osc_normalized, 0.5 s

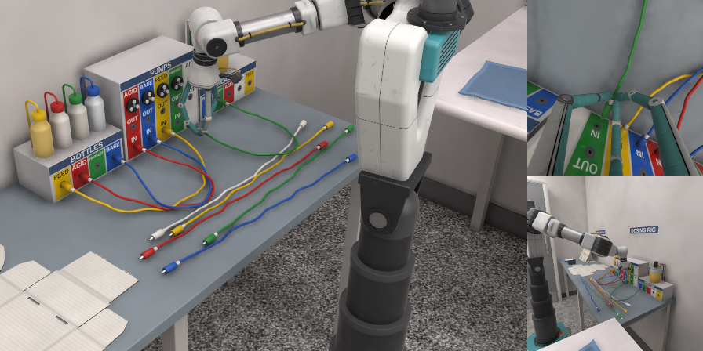R 605 -331 821, 9 -2 -100, 18 98 0, 2, tips 0 -11 200, 3 3 200, -5 5 199. Base. Camera -275 1092 1795, 37 -75 -55, -89 -46 3

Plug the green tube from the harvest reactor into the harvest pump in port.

[0.007, 0.000, -0.005, -0.007, -0.006, -0.007, 0.96, 0.000, 0.007, -0.006, 0.000, 0.000, 0.000, 0.006, -0.006, -0.006, 0.000, 0.000, 0.000]
